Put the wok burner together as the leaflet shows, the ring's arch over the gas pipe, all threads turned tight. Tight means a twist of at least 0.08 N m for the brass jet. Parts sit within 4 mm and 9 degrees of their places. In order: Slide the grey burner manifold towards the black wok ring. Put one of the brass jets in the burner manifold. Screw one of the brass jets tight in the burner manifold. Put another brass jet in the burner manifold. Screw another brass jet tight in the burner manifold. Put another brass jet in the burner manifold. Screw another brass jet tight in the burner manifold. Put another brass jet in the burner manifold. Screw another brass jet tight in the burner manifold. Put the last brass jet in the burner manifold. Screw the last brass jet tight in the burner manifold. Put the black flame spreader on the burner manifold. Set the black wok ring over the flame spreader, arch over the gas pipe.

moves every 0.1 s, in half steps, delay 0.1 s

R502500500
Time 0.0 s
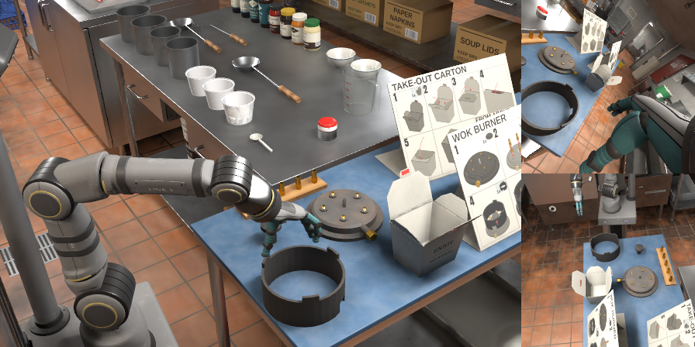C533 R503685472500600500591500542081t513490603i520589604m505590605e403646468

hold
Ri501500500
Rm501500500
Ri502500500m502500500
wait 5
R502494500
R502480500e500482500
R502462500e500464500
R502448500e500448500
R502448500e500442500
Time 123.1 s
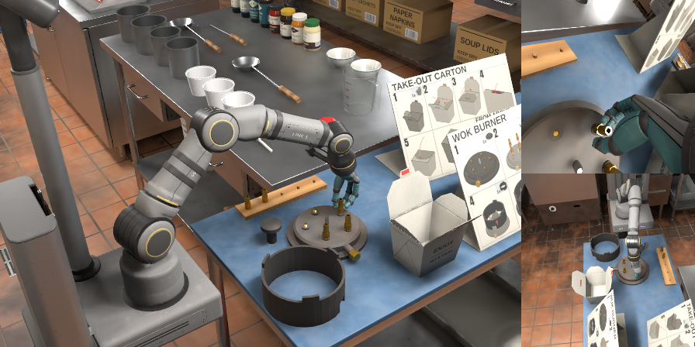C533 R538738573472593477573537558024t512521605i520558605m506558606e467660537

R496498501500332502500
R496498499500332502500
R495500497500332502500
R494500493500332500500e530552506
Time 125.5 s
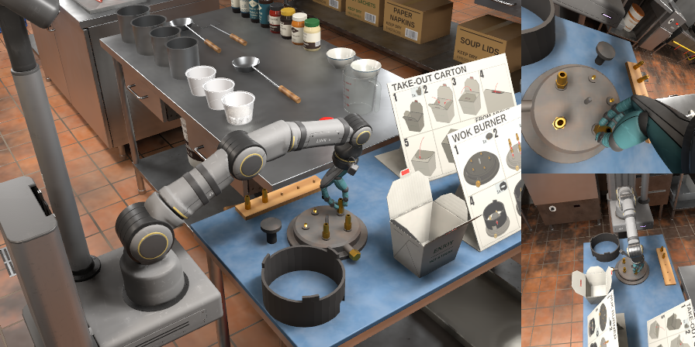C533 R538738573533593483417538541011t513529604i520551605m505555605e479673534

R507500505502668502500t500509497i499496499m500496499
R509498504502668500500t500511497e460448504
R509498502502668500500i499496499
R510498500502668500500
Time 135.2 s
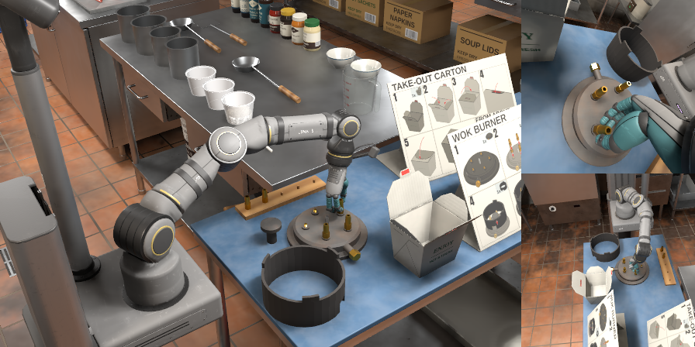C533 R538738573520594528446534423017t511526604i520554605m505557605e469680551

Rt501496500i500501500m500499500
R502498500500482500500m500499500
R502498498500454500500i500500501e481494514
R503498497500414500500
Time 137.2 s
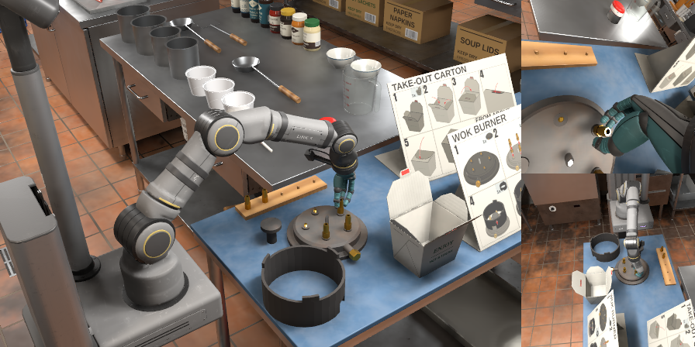C533 R538738574480593469550537578024t513521604i520557606m505557605e469660536

R496498499502332502500
R493500497500332502500
R493498495500332502500
R494500493500332500500
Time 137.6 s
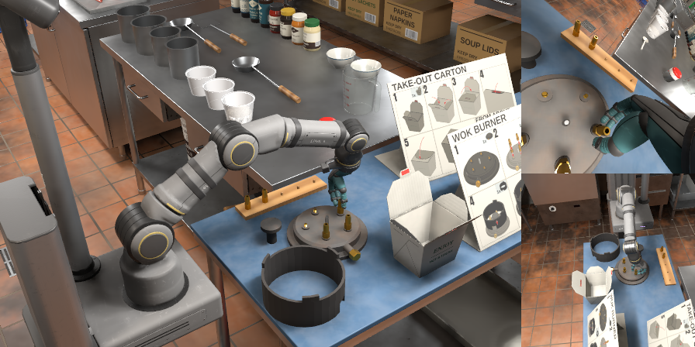C533 R538738573515593466462537585024t513521604i520557606m505557605e476667532

R496498493500332500500
R498500492500344500500
R499498494500364500500t500501500i500499500
R499500494500398500500t500505500i500494500m500495500
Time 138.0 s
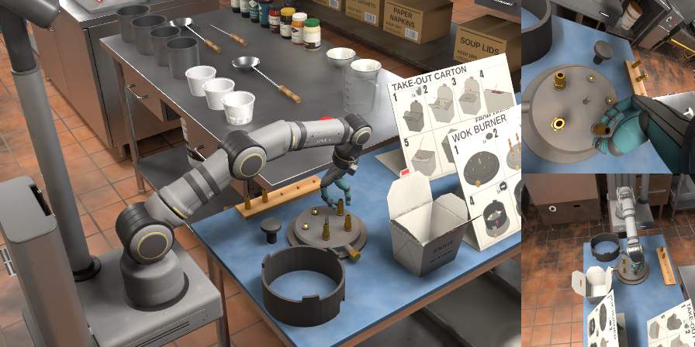C533 R538738573536593490411537526024t513521604i520557606m505557605e480674533

R497500497500436500500
R500500498t500505500i500494500m500495500
Rt500504500i500494500m500495500
R502498500500496500500t500504500i500494500m500501500
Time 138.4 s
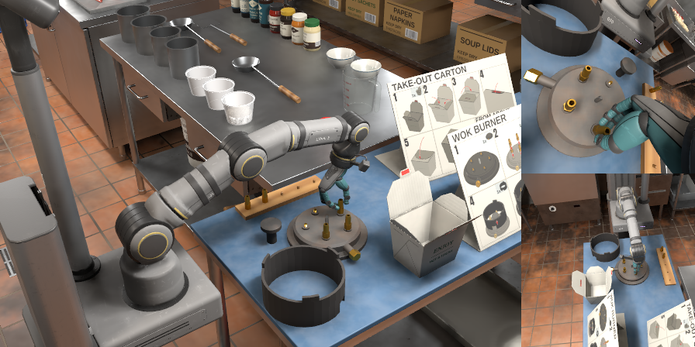C533 R538738573537593503407537493014t513526604i520552606m505553605e480675535

Rt500502500i500499499
Rt500503499i499497499m500497499
Rt501507497i499494497m500495498
Rt500504499i499495499m500496499
R502500500500518500500t500505498i499494498m500495498
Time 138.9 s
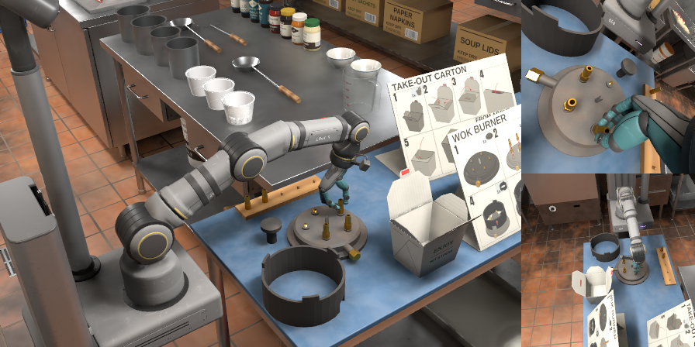C533 R538738573537593503407537492012t513528604i520550606m506553605e480676535

R502500502500548498500t500506498
R503500503500588498500t501507498m499494498
R503500505500624498500t501508498i499494498e492478493
R505500505500648500500t502510497m499493498
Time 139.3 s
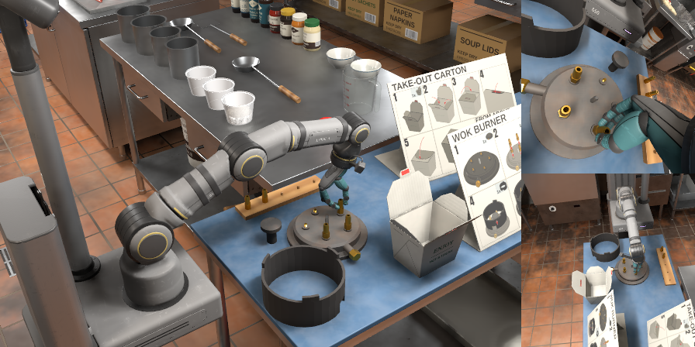C533 R538738573537593494409537515011t513528604i520550606m505553605e480675534

R507500505502662500500
R509500504502668502500
R509500502502670500500
R510500500502670500500
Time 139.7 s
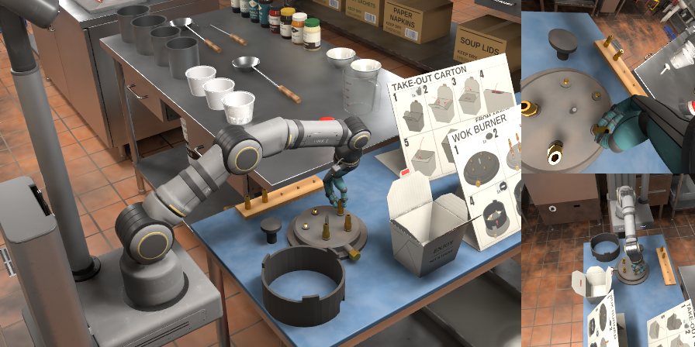C533 R538738574520593469449537578011t513528604i521549605m505552605e478670533

R510500498502670500500
R509500496502668500500
R509500494502668500500e449466531
R507500492502668500500
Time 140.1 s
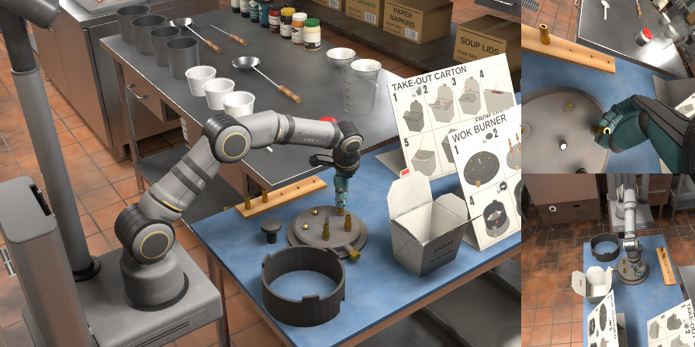C533 R538738574489593465528537589011t513528604i521549605m505552605e472663533

R507500492502668500500
R504500491500668498500
R502500491500668498500
R500500490498668498500
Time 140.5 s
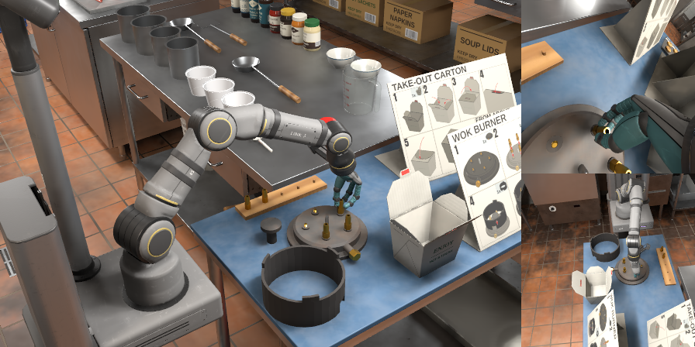C533 R538738573468593483582536544011t513528604i521549605m505552605e465660539

R498500490500670498500
R496500493498670498500t500509497
R496500493498668498500
R495500495498668498500e503562544
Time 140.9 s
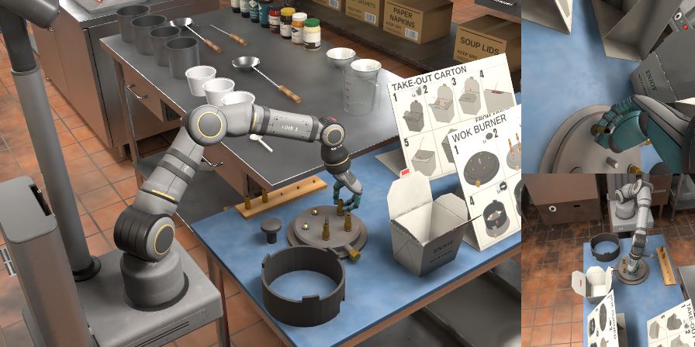C533 R538738573469593518582536455011t513528604i521549605m505552606e459663548

R493500495498668500500
R493500497498668500500
R492500500498668500500
R492500502498656500500
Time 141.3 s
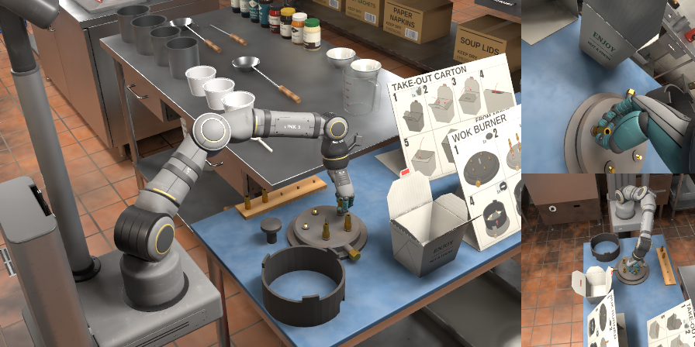C533 R538738573494594535517535408011t512527604i520548605m505553606e460672553

R494500501498636502500i499496499
R497500503500602502500t501504499i499498499m500497498
R498500502500564502500t500499500i500500499m500499500
Ri500501500m500501500
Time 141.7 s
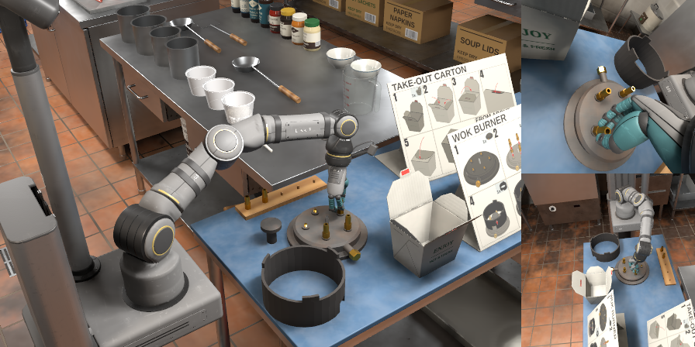C533 R538738573517594529454534418011t512528604i520549605m505553606e467679552

Rt500498500i500501500m500502500
R500500500t500497500i500502500m500503500
Rt500496500i500503500m500504500
Rt501496500i500508500
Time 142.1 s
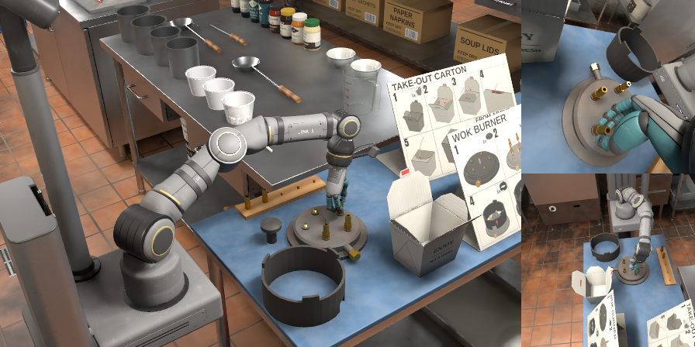C533 R538738573520594528446534423016t511525604i521551605m505556606e469681551

Ri499507500
Ri499504500
R502498498500482500500
R502498498500454500500t501499501
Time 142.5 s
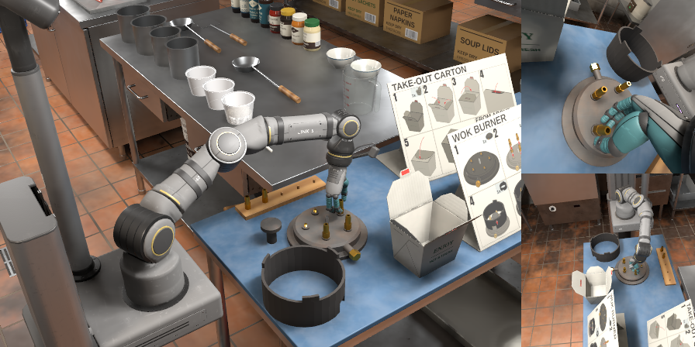C533 R538738573520594528447534423023t512522604i520558605m505558606e469681551

R503498497502414500500
R505498497502378500500e455464520
R505498497502354500500
R506498499500340500500
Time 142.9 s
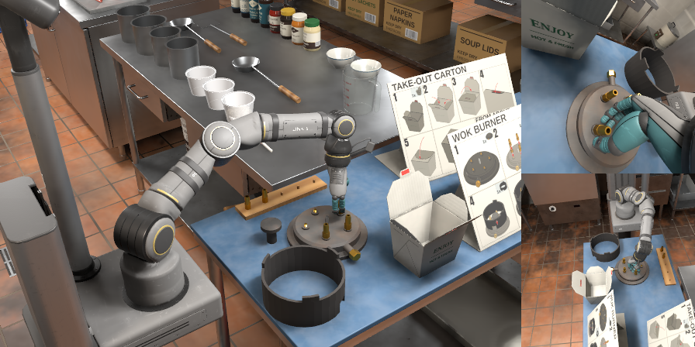C533 R538738573506594535484535408024t513521605i520558605m505558606e466678553

R506498501500334500500
R506500501500332500500
R505500503500332500500
R503500503500332498500
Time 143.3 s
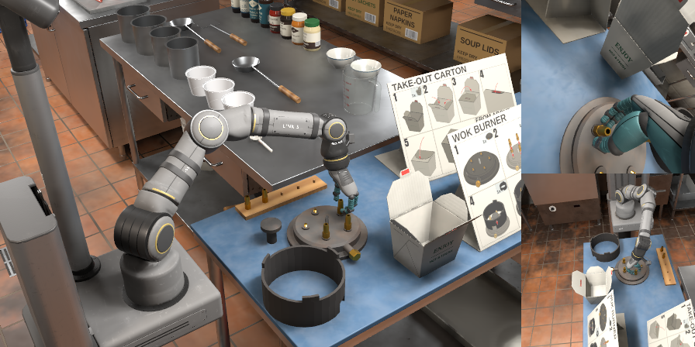C533 R539738573477593528559536428024t513521605i520558605m505558606e459670553

R503498505500332498500
R503498505500332500500
R501498506500332500500
R499496504500332500500
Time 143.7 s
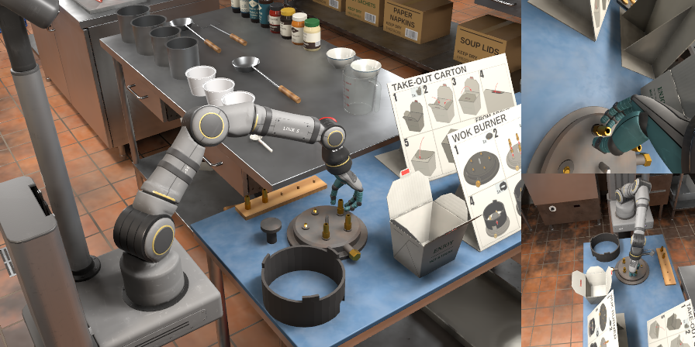C533 R538738573464593499593536500024t513521605i520558605m505558606e460662546

R497496505502332500500
R497496505502332500500e547508453
R497496503500332500500
R497498503500332500500
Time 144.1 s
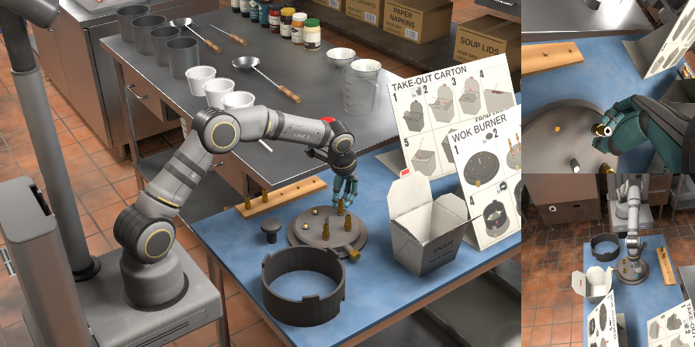C533 R538738573477593471559537572024t513521605i520558605m505558606e467660537

R494500499500332500500
R494498499500332502500
R493500495500332502500
R495498495500332502500
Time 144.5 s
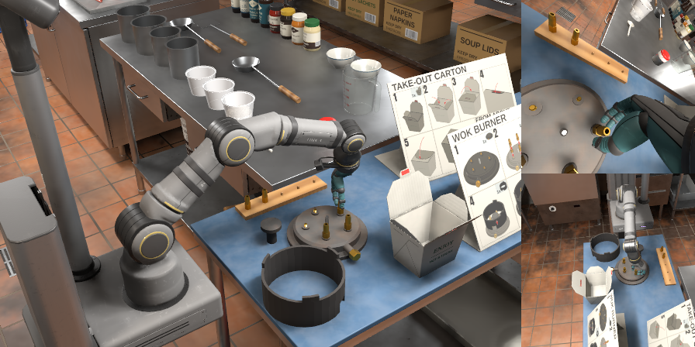C533 R538738573508593463482537591024t513521605i520558605m505558606e474665533

R496500493500332500500
R496500493500332500500
R496500493500344500500
R498498492500364500500t500502500m500498500
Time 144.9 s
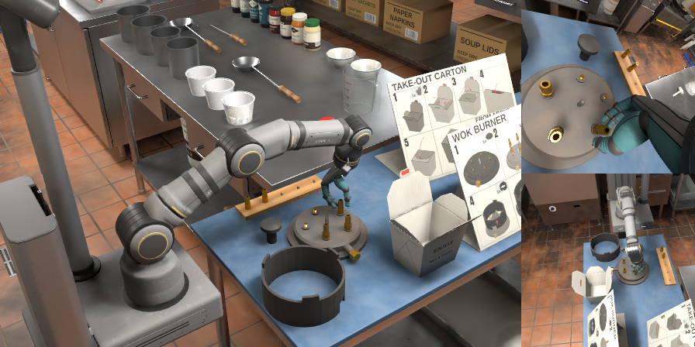C533 R538738573533593483418538543024t513521605i520558605m505558606e479672533

R499498494500400500500t500506500i500495500m500494500
R500498498500436500500
Rt500506500i500495500m500494500
Rt500506500i500495500m500499499
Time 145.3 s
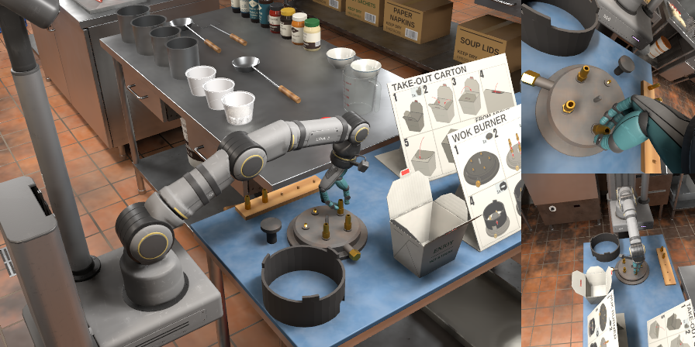C533 R538738573537593502407537495016t513526605i520554605m505554606e480675534

Rt500505500i500495500
Rt500500499i500496500
Rt500505498i500498499m500495499
Rt501509496i499496498m500494498
Rt500507498i499498499m500495499
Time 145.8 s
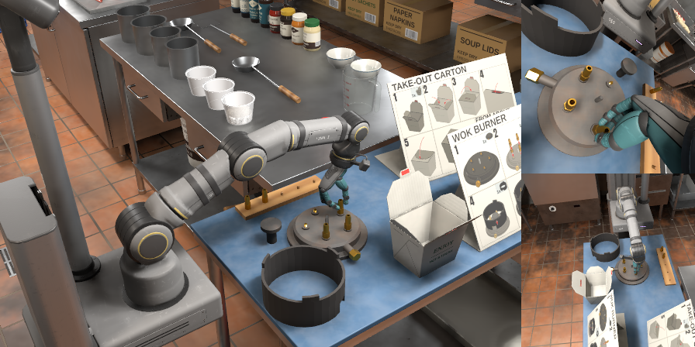C533 R538738573537593503408537492012t513528605i520551606m505553605e480675535

R502500500500518500500t500508498
R502500502500546498500t500509498i499497499m500494498
R504502501500586498500
R505502503500622500500
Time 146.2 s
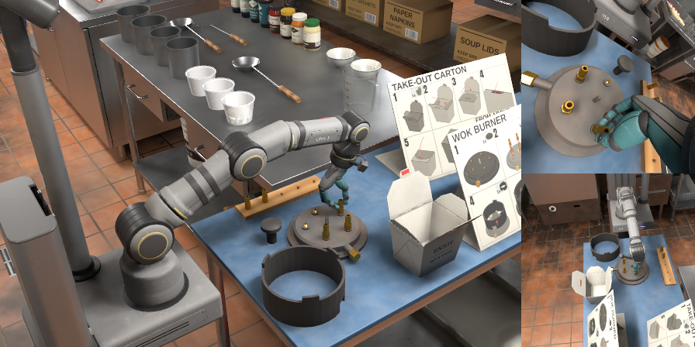C533 R538738573537593499407537503012t513528605i520551605m505553606e480675535

R507502505500646500500t501511497i500496499m500493498e490474492
R507502505500660502500t501512496i499495498m500492497
R509502502500666502500
R509502502500670500500
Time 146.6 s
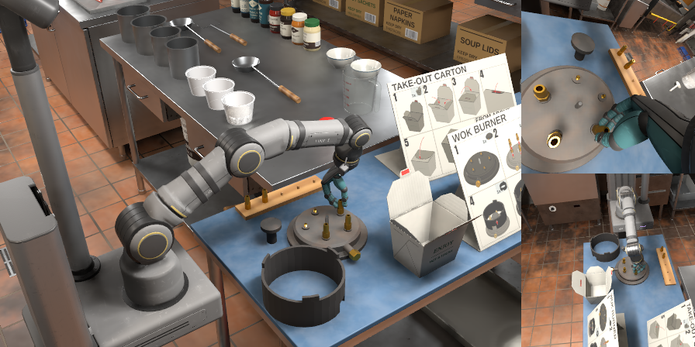C533 R538738574527593474433537564011t513528605i520551605m505553605e479672533

R510500500502670500500
R510500498502670500500
R509500496502668500500
R509500494502668500500
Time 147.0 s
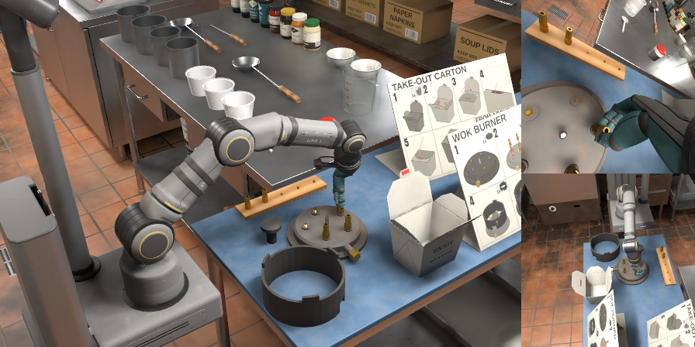C533 R538738573497593463508537593011t513528605i520551605m505553605e474665533

R507500494500668500500e445474540
R507500492500668498500e445486550
R504500491500668498500e447498558
R502500491500668498500e452510561
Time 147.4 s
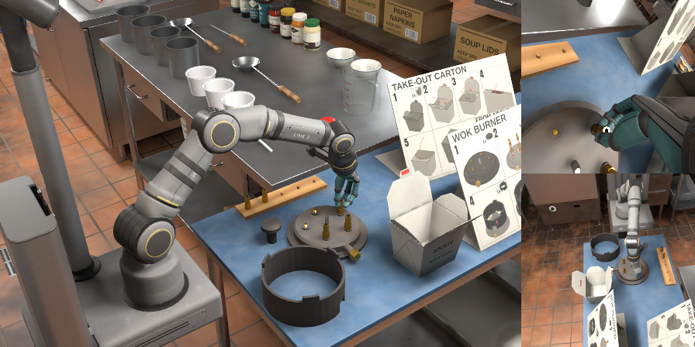C533 R538738573472593476570537561011t513528605i520551605m505553605e467660537

R502500491500668498500
R500500492500668498500
R498500492500668498500
R497500495500668498500
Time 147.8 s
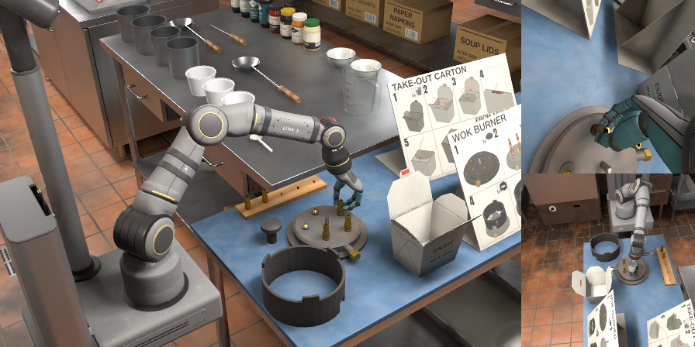C533 R538738573465593510590536474011t513528605i520551605m505552605e460662546

R497500495498668498500
R495500497498668500500
R495500497498668500500
R494500499500668500500i500497500
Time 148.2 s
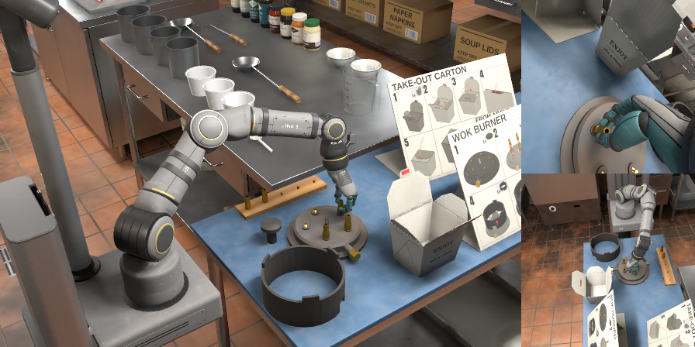C533 R538738573486594532537535414011t512528605i519550605m505553606e459670553

R494502499500656500500
R496502501500638502500t503511497
R498502500500602502500t502505499i500499499m500496499
R500502500500564502500t500499500i500500499m499500500
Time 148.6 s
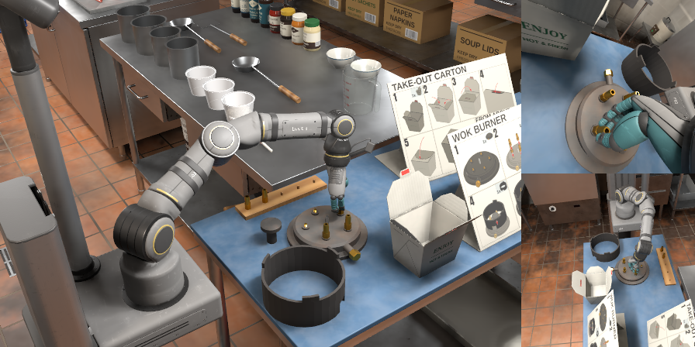C533 R538738573514594532464535414011t512528605i520550605m505553606e465677553

R502502500500532502500t500499500i499501499m500501500
R502502500t500498500i499502500m500502500
Rt500498500i500503500m500503500
Rt500497500i500504500m500504500
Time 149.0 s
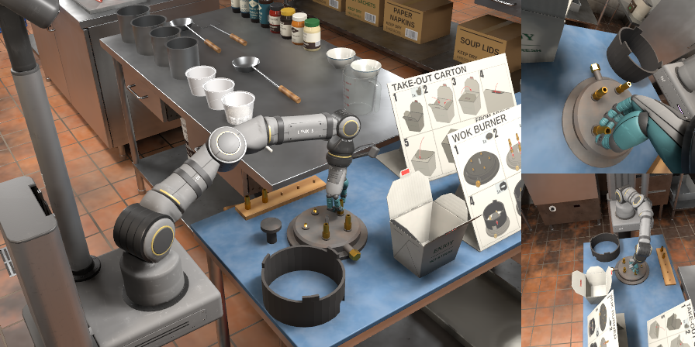C533 R538738573520594528447534423014t511526605i519552605m505554606e469680551

Rt501493500i500507501m500505500
Rt501494500i500505501m500503500
Rt501496500
R500498500502488500500
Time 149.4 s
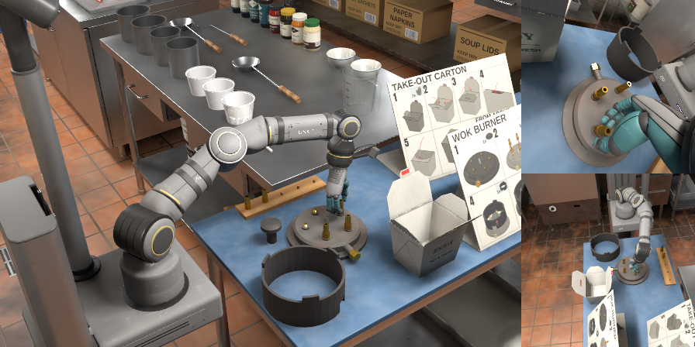C533 R538738573520594528447534423026t512520605i519558606m505559606e469681551

R502498500502464500500
R502498500502428500500e471482516
R503500497502390500500
R505502497500360500500
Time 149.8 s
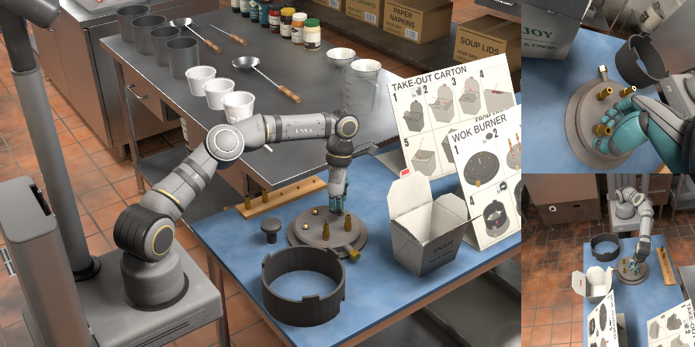C533 R538738573513594533463535414026t512520605i519558606m505559606e468679552

R506502499500342500500
R506504501500336500500
R507504503500334500500
R505504503502332500500
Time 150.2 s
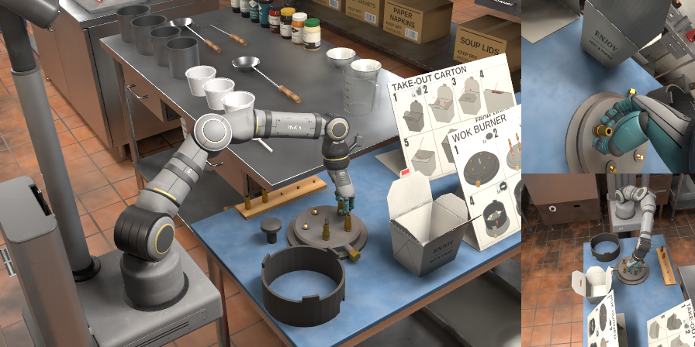C533 R539739573486593533536536414026t512520605i519558606m505559606e461673554

R503504503502332500500
R503504505500332500500
R501504506500332500500e520464451
R501504506500334500500
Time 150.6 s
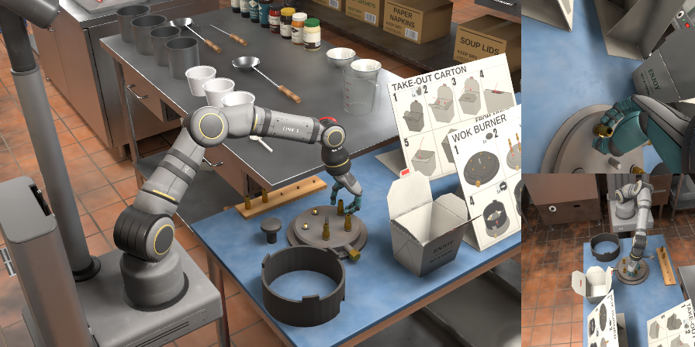C533 R538740574464593510589537474026t512520605i519558606m505559606e460664548

R499504506500334502500
R497502505500344502500
R497500505500362500500
R498500502502394500500t501507500i501494500m500494500
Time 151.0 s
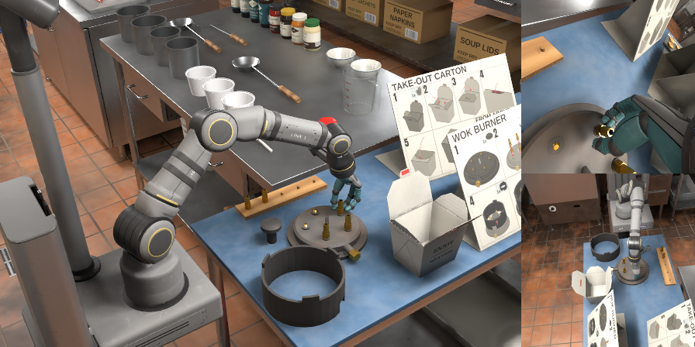C533 R538741574468592479578538550026t512520605i519558606m505559606e465661540

R498500500502432500500
R500500500500464500500i500494500m500494500
Rt500506500i500493500m500494500
Rt500501499i500497499m500498499
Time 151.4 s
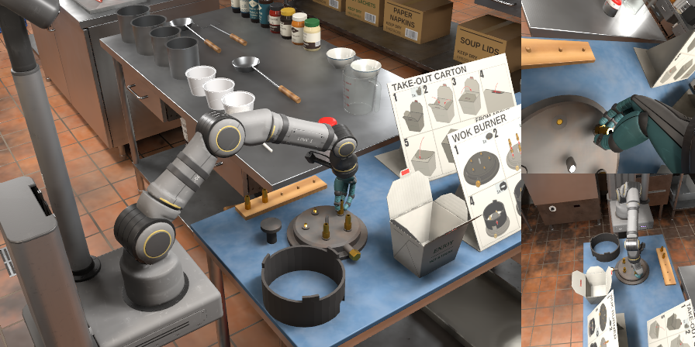C533 R538741574478593469554538575015t513526605i520553606m505554606e469662536

Rt500506498i499496499m500496498
Rt501512496i499495498m500494497
Rt501516494i498493497m500492496
Rt501515495
R500498498500502502500t500510497i499496498m500493497
R502498498502506502500i499496499
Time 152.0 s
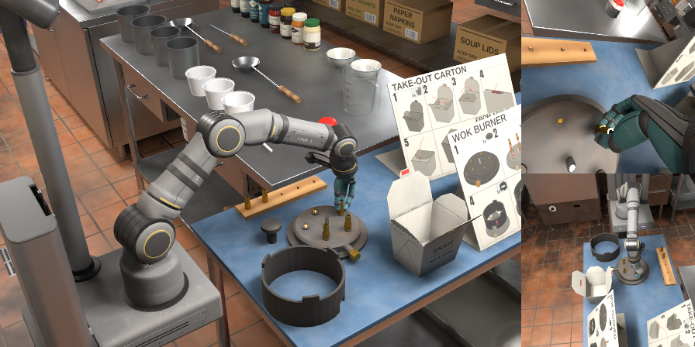C533 R538741574479593469553538576011t514528604i520550605m505554605e469662536

R502498498502518502500
R502498498500538502500
R503498497500558502500
R503498495500572500500
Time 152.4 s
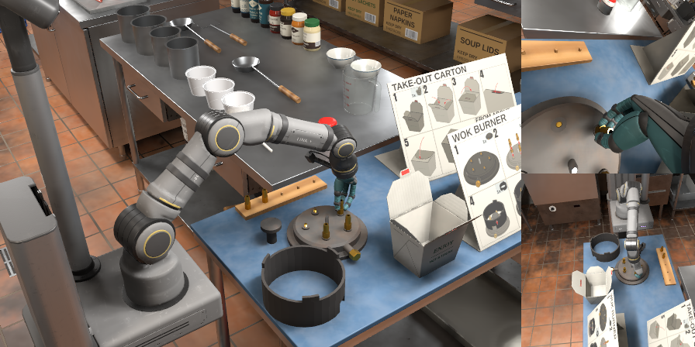C533 R538741574476593472558537572012t514528604i520550605m505554605e469661536

R503498495500578500500
R503498495500578500500
R503498495498578500500
R503498495498578500500
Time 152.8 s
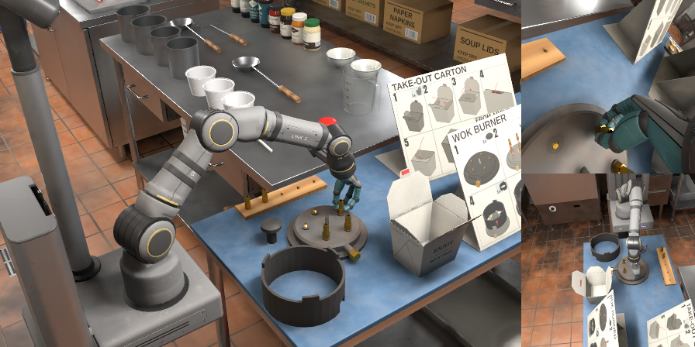C533 R538741574466593485583537541012t513528604i520550605m505554606e466661539

R503498493498580500500t501510497m499491497
R503498493500580500500t502512496i499495498e479514535
R502498491500580500500t503514496i499494498m499490496
R500498492500580502500i499495498
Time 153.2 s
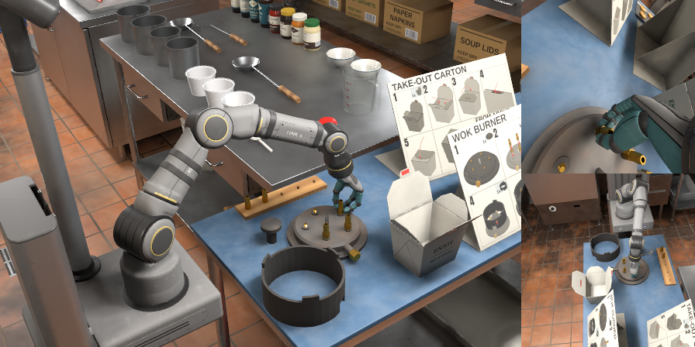C533 R538741574463593499593537504012t511528604i520549605m505555606e462662544

R500498490500580502500m500489496
R498498490498580502500t506514496
R499498494498580502500
R499500494498580502500
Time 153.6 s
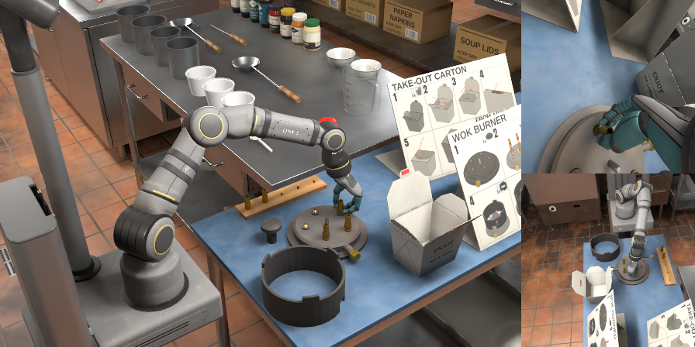C533 R538741573466593515586537466011t510528604i520550605m506553606e460664548

R497500495500580502500
R497500495500580502500
R495500495500580502500t507514496m498490496
R495500495500580502500
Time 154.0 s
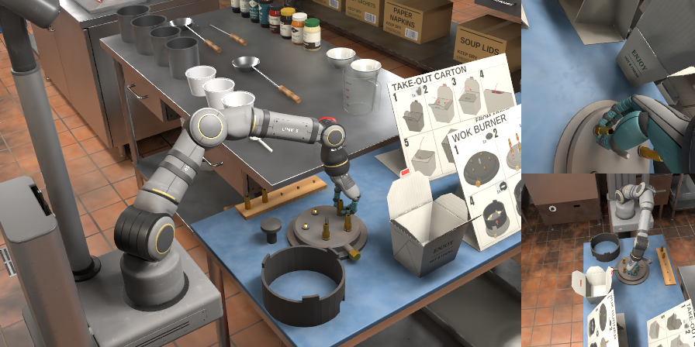C533 R539741573475593528565537434011t509528604i520549605m507554606e459667551

R495500495500580502500
R495500495500580502500t509514495m499489495
R495500495500570502500
R493500495500548502500t507514495m499489496
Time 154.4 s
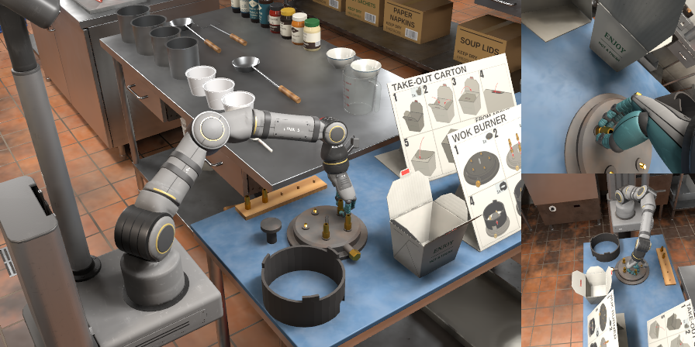C533 R539741573489593535533537413011t512528604i520548604m505555606e460671553

hold
Rt501511496i499499500m499487495
Rt497509497
hold
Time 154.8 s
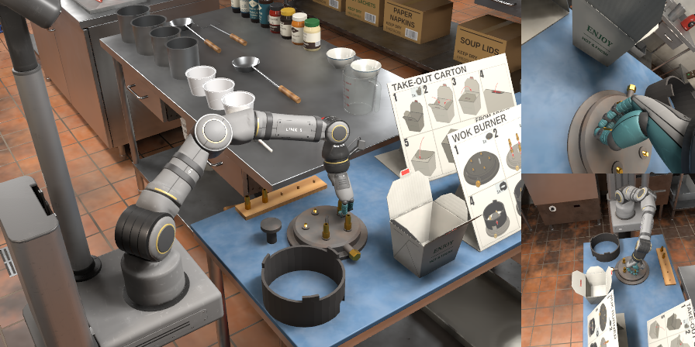C533 R539741573494593536518537409006t519532603i520547604m505554606e461673554

hold
R493498497502498502500t498505499m500493498
R494498499502496502500t500501500i500500499m500499500
Rt500499500i500501500m500501500
R494498499502500502500i500502500m500502500
R494488499t500499499i500502500m500503499
